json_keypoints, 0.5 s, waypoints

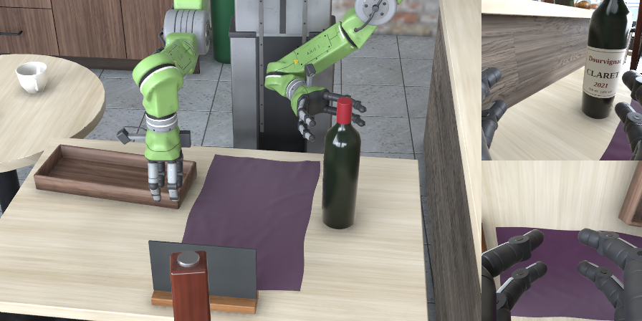R 537 -223 132, 0 0 -100, -100 0 0, 32, tips 18 -24 146, 18 24 147, -18 24 147, -18 -24 147. L 277 126 138, 87 50 0, 50 -87 0, 116, tips 18 66 146, 18 -66 147, -18 -66 147, -18 66 147. Base. Camera 1851 21 1069, -83 -6 -55, -6 100 -2
{"right": {"points": [536.8, -222.9, 252.2, 562.6, -222.8, 132.1, 510.8, -222.9, 132.2], "thumb": [18.4, -24.0, 146.4], "index": [18.4, 23.8, 146.6], "middle": [-18.4, 23.8, 146.6], "ring": [-18.4, -23.8, 146.6]}, "left": {"points": [173.6, 66.2, 138.4, 311.4, 67.5, 138.3, 243.6, 184.9, 138.1], "thumb": [18.4, 65.7, 146.5], "index": [18.4, -65.8, 146.7], "middle": [-18.4, -65.8, 146.7], "ring": [-18.4, 65.9, 146.8]}, "base": [0.0, 0.0, 0.000]}

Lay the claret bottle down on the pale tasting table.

{"right": {"points": [534.4, -224.9, 253.0, 560.5, -224.5, 133.0, 508.6, -224.6, 132.9], "thumb": [18.4, -24.2, 146.4], "index": [18.4, 24.3, 146.6], "middle": [-18.4, 24.3, 146.6], "ring": [-18.4, -24.3, 146.6]}, "left": {"points": [174.5, 63.8, 138.3, 312.2, 65.3, 138.1, 244.5, 182.5, 138.1], "thumb": [18.4, 65.7, 147.0], "index": [18.4, -66.1, 146.7], "middle": [-18.4, -66.1, 146.7], "ring": [-18.4, 66.2, 146.7]}, "base": [61.1, -14.6, -0.109]}
